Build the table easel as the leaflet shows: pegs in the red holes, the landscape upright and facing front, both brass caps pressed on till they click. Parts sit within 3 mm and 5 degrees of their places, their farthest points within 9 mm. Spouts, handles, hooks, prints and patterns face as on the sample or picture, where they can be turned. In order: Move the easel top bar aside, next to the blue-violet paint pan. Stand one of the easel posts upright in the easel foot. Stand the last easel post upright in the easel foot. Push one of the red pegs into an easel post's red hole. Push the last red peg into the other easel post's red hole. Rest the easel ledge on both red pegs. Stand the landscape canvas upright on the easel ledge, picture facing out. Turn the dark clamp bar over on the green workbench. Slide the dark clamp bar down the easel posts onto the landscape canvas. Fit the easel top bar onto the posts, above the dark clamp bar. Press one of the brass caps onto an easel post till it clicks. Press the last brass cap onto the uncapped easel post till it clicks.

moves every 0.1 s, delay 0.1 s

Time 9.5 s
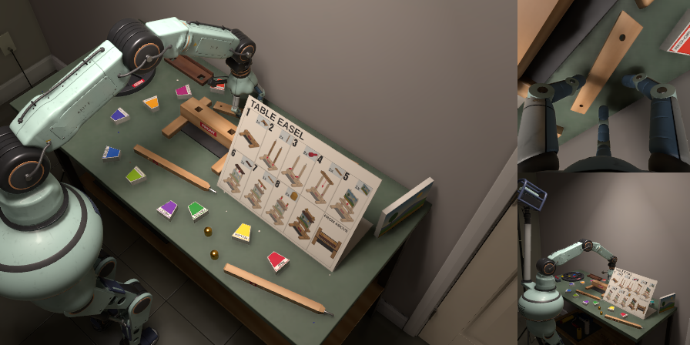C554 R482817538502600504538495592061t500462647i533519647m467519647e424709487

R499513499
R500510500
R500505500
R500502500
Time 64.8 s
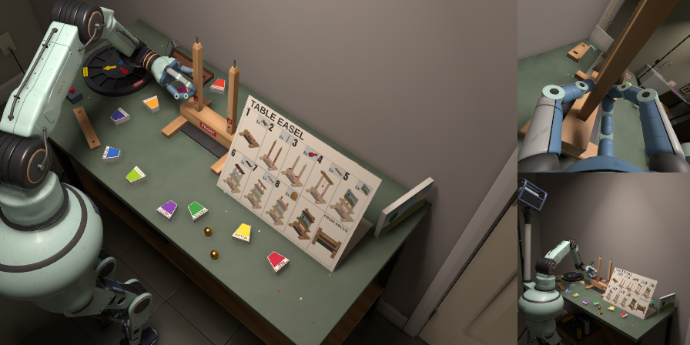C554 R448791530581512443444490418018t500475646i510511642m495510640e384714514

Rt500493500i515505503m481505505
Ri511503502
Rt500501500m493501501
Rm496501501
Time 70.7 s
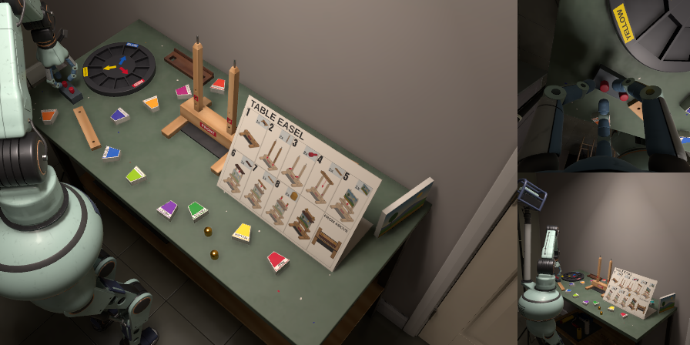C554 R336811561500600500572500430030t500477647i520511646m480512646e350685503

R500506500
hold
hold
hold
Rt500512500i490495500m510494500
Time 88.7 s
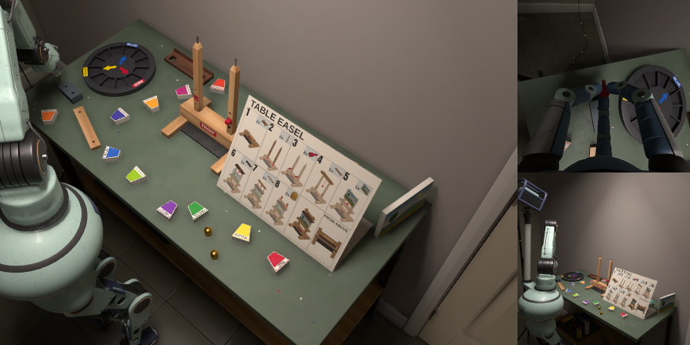C554 R328799567486577562599505516011t500488647i512507647m488507646e350673492

hold
hold
hold
B500499500
B500497500
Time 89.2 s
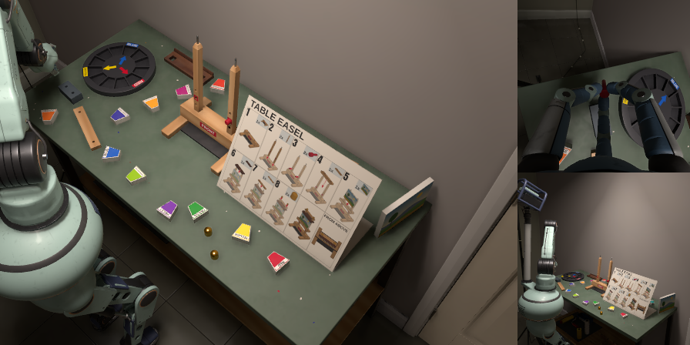C554 R327799568486575564599505515011t500488647i512507647m488507646e350673492

B501494500
B502490500
B502486500
B502483500
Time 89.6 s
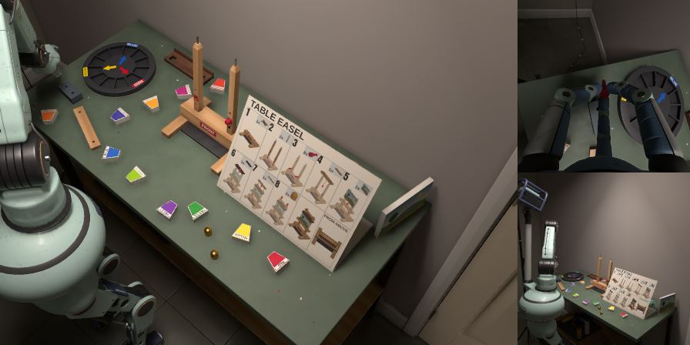C554 R330799566486575564599505515011t500488647i512507647m488507646e352673490

B502480500
B503478500
B503474500
B504472500
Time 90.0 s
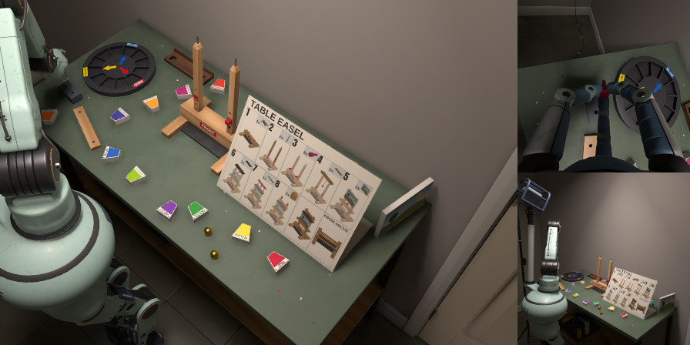C554 R338799561486575564599505515011t500488647i512507647m488507646e359673486

B504470500
B504468500
B504466500
B504464500
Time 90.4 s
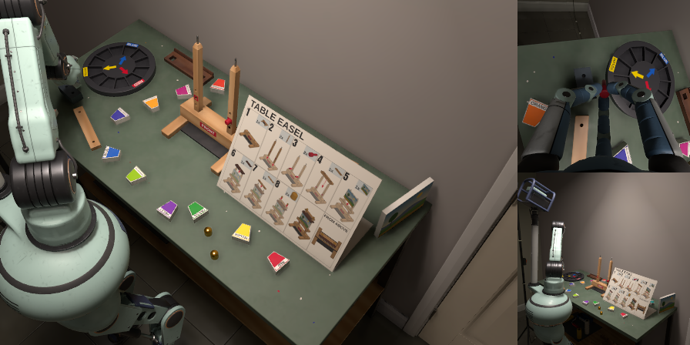C554 R349799553486575564599505515011t500488647i512507647m488507646e370673478

B505463500
B505463500
B505462500
B505462500
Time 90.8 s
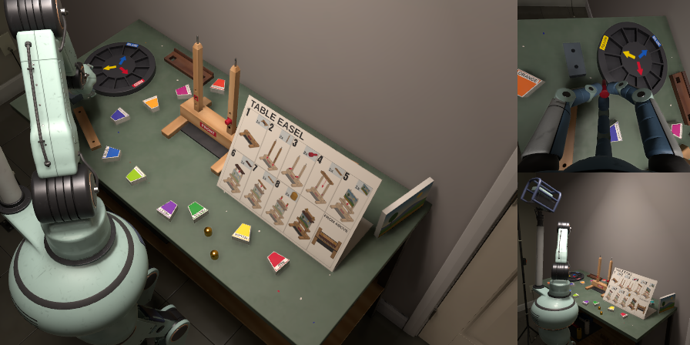C554 R363799544486575564599505515011t500488647i512507647m488507646e383673469

B505460500
B505461499
B505462499
B505463500
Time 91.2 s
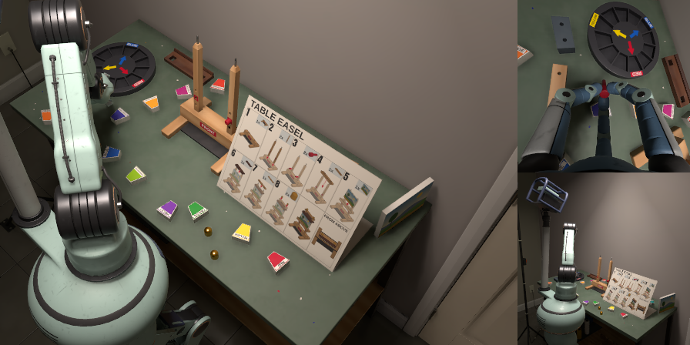C554 R377798534486575564599505515011t500488647i512507647m488507646e398673459

B504465500
B504466500
B504467500
B504469500
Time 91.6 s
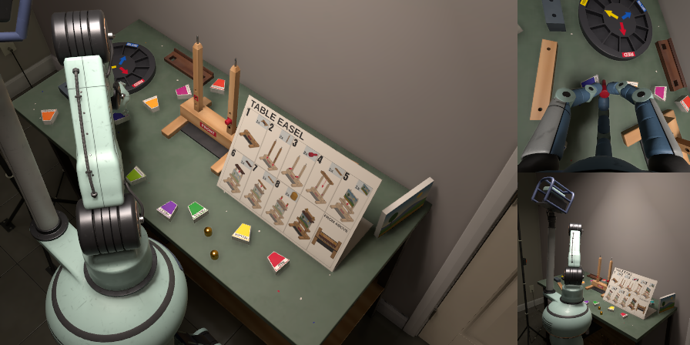C554 R390799525486575564599505515011t500488647i512507647m488507646e411673450

B504472500
B503475500
B503477500
B503481500
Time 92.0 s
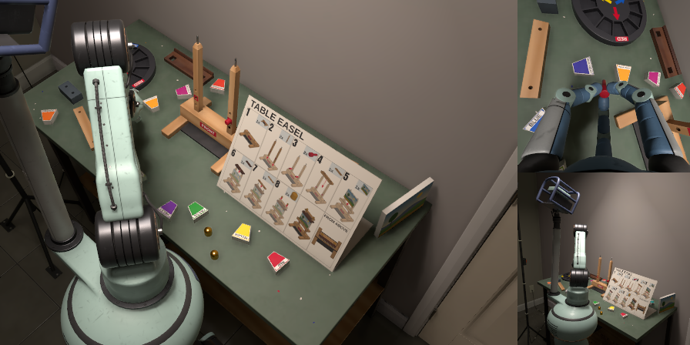C554 R400799519486575564599505515011t500488647i512507647m488507646e421673443

B502484500
B502486500
B501489500
B501493500
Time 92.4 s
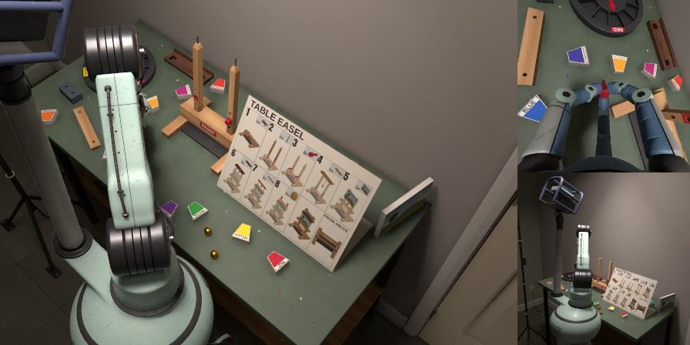C554 R406799515486575564599505515011t500488647i512507647m488507646e427673439

hold
hold
hold
hold
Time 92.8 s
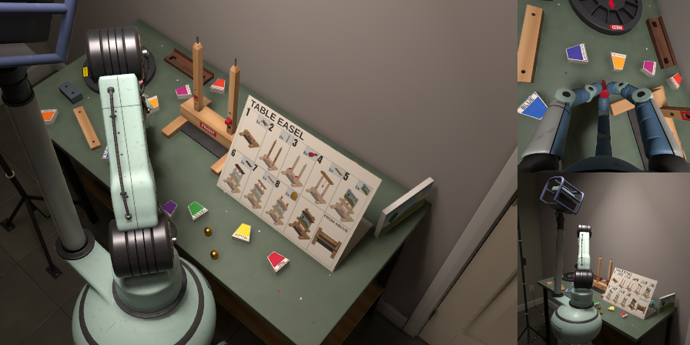C554 R407799514486575564599505515011t500488647i512507647m488507646e429673438

hold
R507500500503502499500
R513501500506505498500
R520502500509508496500
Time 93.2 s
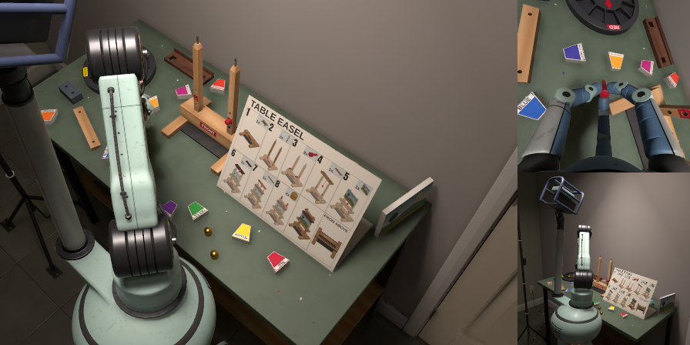C554 R409799514488573567599504513011t500488647i512507647m488507646e429673438

R524502500511510494500
R523500500512512492500
R521498499512512492500
R521499498512512491500
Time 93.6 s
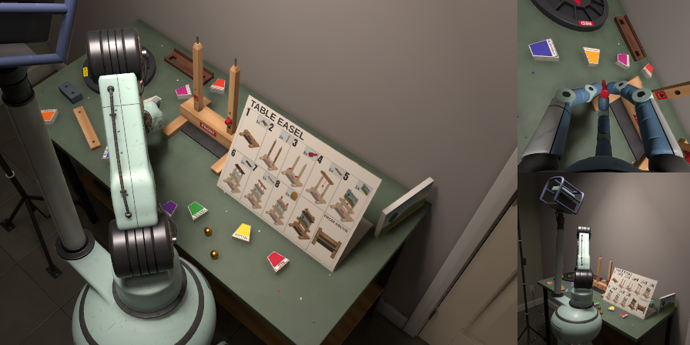C554 R419798515505562579600494498011t500488647i512507647m488507646e428676441

R522501499513512491500
R522504500514511491500
R521506501514510491500t500508495m511495494
R516504502513511491500
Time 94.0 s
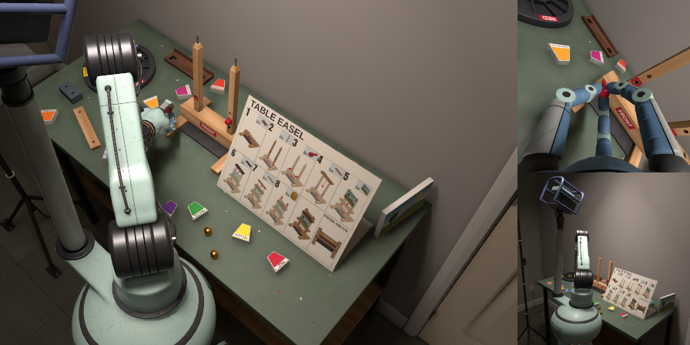C554 R429799515526543586596484479011t500488647i512507647m488507646e423684447

R511500502512512491500
R507497500510514491500t500509496i487493493m513493493
R504495499509515492500t500511495i485492492m515492492
R501495498508515493500i485492491m515492491
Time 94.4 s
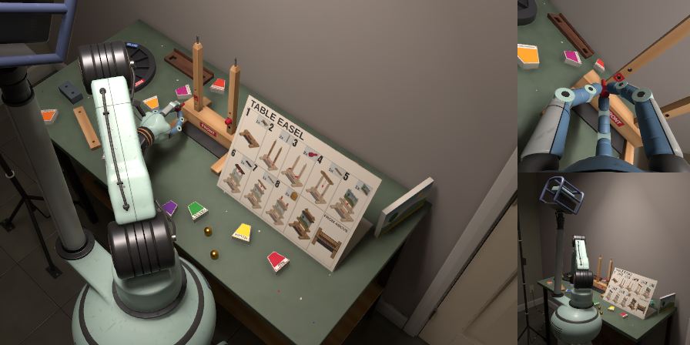C554 R435797515547524585588477458010t500488646i512507647m488507646e416695453

R500496497506515494500t500511494
R503497501504512496500m514492492
R505499504502508498500t500510495i486493492m514493492
R505500504501504499500
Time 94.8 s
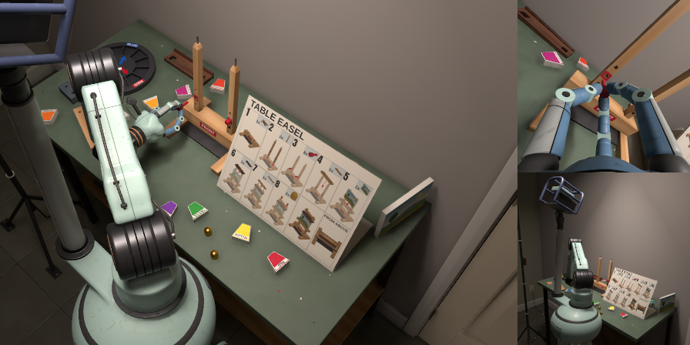C554 R436795515564513576576474441010t500489646i511507647m488507646e409702454

hold
hold
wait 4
R501501501
R503501503500501500500
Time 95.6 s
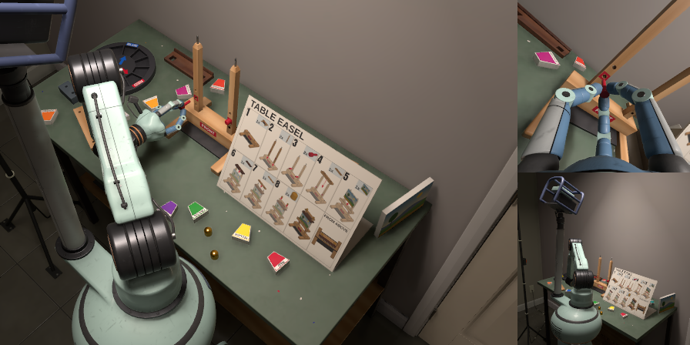C554 R437795516565512575575474439010t500489646i511507647m488508646e409703455

R504501504
R503501504501501499500
R503501504501501499500
R503501504
